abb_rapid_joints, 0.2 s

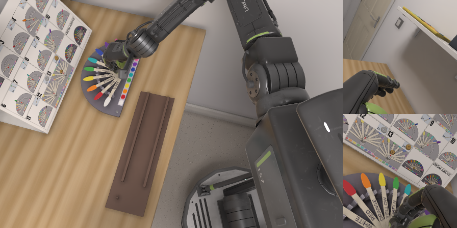R joints 13 93 -45 109 36 -43 84, 393 -519 63, 1 1 -100, 82 -57 0, 0, tips 26 51 118, 23 56 124, 6 60 124, -10 43 56, -22 42 51. L joints 62 41 -43 140 22 -99 136, 492 129 411, 70 -62 -35, -65 -76 3, 96, tips 15 12 123, 21 -106 124, 4 -106 125, -13 -107 122, -28 -104 102. Torso joints 473. Base. Camera 308 58 1035, -6 -37 -93, -98 18 -1
T_ROB_R: MoveAbsJ [12.6,93.0,-45.3,108.7,36.3,-43.4,84.0], vmax, fine, tool0;
T_ROB_R: g_MoveTo 0.0;
T_ROB_R: Set_thumb [26.1,51.0,117.6];
T_ROB_R: Set_index [22.5,56.5,123.7];
T_ROB_R: Set_middle [5.6,60.0,124.3];
T_ROB_R: Set_ring [-10.2,42.6,55.8];
T_ROB_R: Set_little [-22.0,41.7,50.6];
T_ROB_L: MoveAbsJ [61.6,41.3,-42.8,139.5,21.5,-98.7,136.5], vmax, fine, tool0;
T_ROB_L: g_MoveTo 96.0;
T_ROB_L: Set_thumb [15.0,12.0,123.1];
T_ROB_L: Set_index [21.1,-105.6,124.2];
T_ROB_L: Set_middle [4.0,-106.2,125.3];
T_ROB_L: Set_ring [-12.6,-106.9,121.5];
T_ROB_L: Set_little [-28.1,-104.4,102.2];
Set_torso [473.1];
Set_base [0.0,0.0,0.0];

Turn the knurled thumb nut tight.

T_ROB_R: MoveAbsJ [12.3,93.6,-45.7,108.9,36.5,-43.5,84.3], vmax, fine, tool0;
T_ROB_R: Set_thumb [18.2,39.0,121.6];
T_ROB_R: Set_index [22.5,59.6,123.8];
T_ROB_R: Set_middle [5.8,60.0,123.4];
T_ROB_R: Set_ring [-10.2,40.7,58.7];
T_ROB_R: Set_little [-21.0,39.7,53.6];
T_ROB_L: MoveAbsJ [61.6,41.3,-42.7,139.7,21.6,-98.8,136.5], vmax, fine, tool0;
